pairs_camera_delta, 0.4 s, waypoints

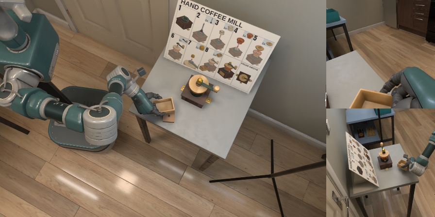R -7 -12 1273, 67 8 73, 22 93 -30, 34, tips 15 14 124, 14 81 125, 6 45 63, -10 42 56, -22 42 51. Base. Camera 1283, -2 -29 -96

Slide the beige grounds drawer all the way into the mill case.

position x=+49 y=+15 z=-7 rotation rx=-0.5 ry=-8.5 rz=-23.6 grip=-15 thumb thumb_x=+1 thumb_y=+25 thumb_z=-5 index index_x=+3 index_y=-26 index_z=-5 middle middle_x=+0 middle_y=+0 middle_z=+0 ring ring_x=+0 ring_y=+0 ring_z=+0 little little_x=+0 little_y=+0 little_z=+0 | base forward=+0 left=+0 turn_left=+0.0
